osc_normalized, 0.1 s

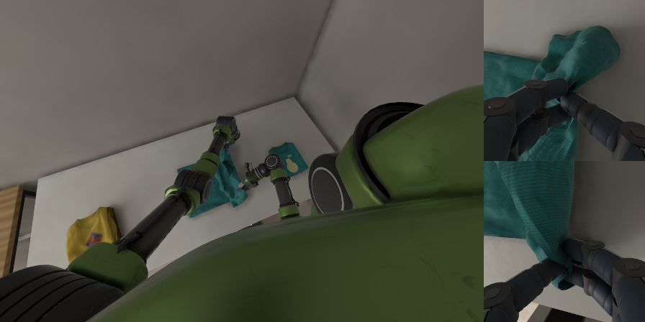R 306 -126 102, 0 37 -93, 0 -93 -37, 0, tips 0 -6 146, 12 6 148, -12 5 146. L 583 -124 109, 13 38 -92, 1 -93 -38, 0, tips 0 6 145, 12 -6 148, -12 -2 145. Base. Camera 90 -25 940, 39 -17 -90, -39 -92 0

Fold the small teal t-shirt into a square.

[-0.003, 0.012, -0.003, 0.000, 0.000, 0.000, 1.00, 0.000, 0.000, 0.000, 0.000, 0.000, 0.000, 0.000, 0.000, 0.000, -0.002, 0.015, 0.001, 0.000, 0.000, 0.000, 1.00, 0.000, 0.000, 0.000, 0.000, 0.000, 0.000, 0.000, 0.000, 0.000, 0.000, -0.014, 0.000]
